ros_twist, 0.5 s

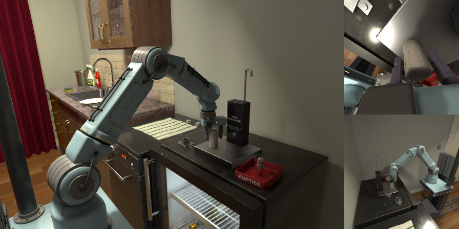R 634 62 86, 0 -1 -100, 87 -49 1, 51. Base. Camera -49 -628 474, 56 78 -28, 80 -59 -4

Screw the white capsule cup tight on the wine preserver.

twist: {linear: {x: 0.002, y: -0.048, z: -0.001}, angular: {x: 0.00, y: 0.01, z: 2.00}}
gripper: {position: 0.051}
cmd_vel: {linear: {x: 0.000, y: 0.000}, angular: {z: 0.000}}
